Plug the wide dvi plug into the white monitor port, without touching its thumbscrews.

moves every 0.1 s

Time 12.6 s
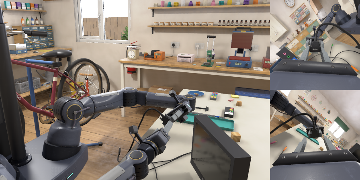C517 R530598452547488588560432458061e447616346 L534598461446504416440568542039e491595534

hold
hold
hold
hold
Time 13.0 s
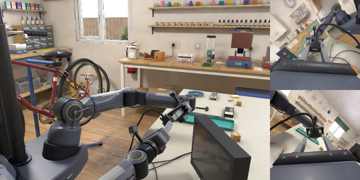C517 R530598452547488588560432458061e447616346 L534598461446504416440568542039e491595534

hold
hold
R501498506501499500500
R503497512501498500500
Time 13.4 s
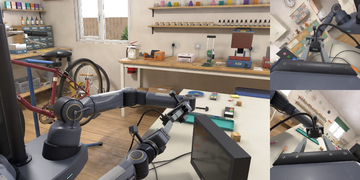C517 R530598453546487588560432458061e448616347 L534598461446504416440568542039e491595534

R505497514
R505497512
R504497509
R502497507
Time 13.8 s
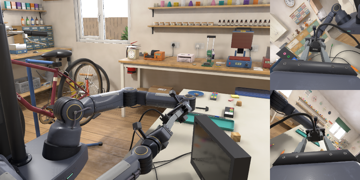C517 R533597459545487588561432459061e451615352 L534598461446504416440568542039e491595534

R501498504
R500499502
R499499501
hold
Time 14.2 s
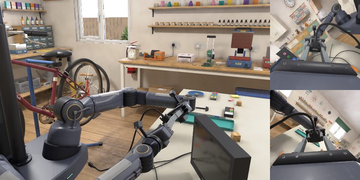C517 R533597460545487588561432459061e452615353 L534598461446504416440568542039e491595534

R498499500500499500460
R499499499500499500460
R499498499500500500460
hold
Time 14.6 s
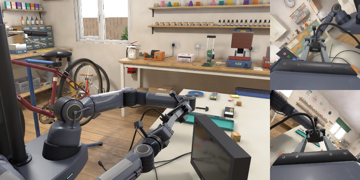C517 R533597460544487589561432459057e452614354 L534598461446504416440568542039e491595534

R499499500500500499460
R499500500500500499460
R499499500500500500490
R498499499500500500490
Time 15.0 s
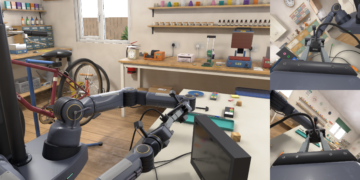C517 R533597460544487589561432459039e452615354 L534598461446504416440568542039e491595534

R498499499500500500490
L499498499
R499499500
hold
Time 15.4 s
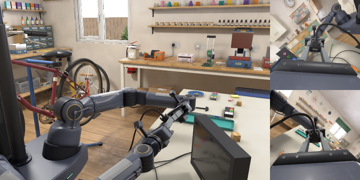C517 R533597460544487589561432459039e452615354 L534598461446504416440568542039e491595534

hold
hold
hold
hold
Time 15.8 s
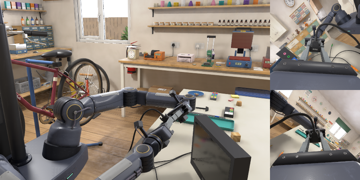C517 R533597460544487589561432459039e452615354 L534598461446504416440568542039e491595534

hold
hold
hold
hold
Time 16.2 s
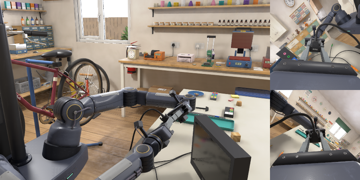C517 R533597460544487589561432459039e452615354 L534598461446504416440568542039e491595534

hold
hold
hold
hold
